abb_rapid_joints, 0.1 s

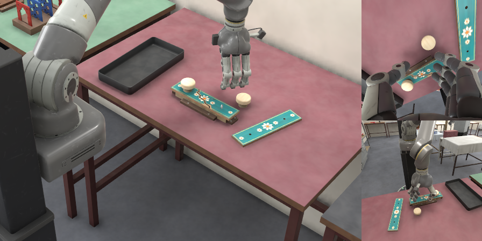R joints -23 58 -41 80 24 67 78, 710 -25 911, 1 0 -100, -56 -83 0, 59, tips 0 -42 176, 30 39 178, 0 40 178, -30 39 178. Torso joints 810. Base. Camera -556 -960 1988, 58 52 -63, 69 -73 3
MoveAbsJ [-23.1,58.4,-41.4,79.8,23.7,67.2,78.3], vmax, fine, tool0;
g_MoveTo 58.9;
Set_thumb [0.0,-42.2,175.8];
Set_index [30.3,39.2,177.9];
Set_middle [0.0,40.0,178.0];
Set_ring [-30.3,39.5,178.3];
Set_torso [809.9];
Set_base [0.0,0.0,0.0];

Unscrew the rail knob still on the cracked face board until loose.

MoveAbsJ [-31.0,59.8,-48.8,84.0,29.8,69.7,101.3], vmax, fine, tool0;
g_MoveTo 58.8;
Set_thumb [0.0,-42.6,175.4];
Set_index [30.3,39.3,177.8];
Set_middle [0.0,40.2,177.7];
Set_ring [-30.3,39.4,178.4];
Set_torso [808.5];
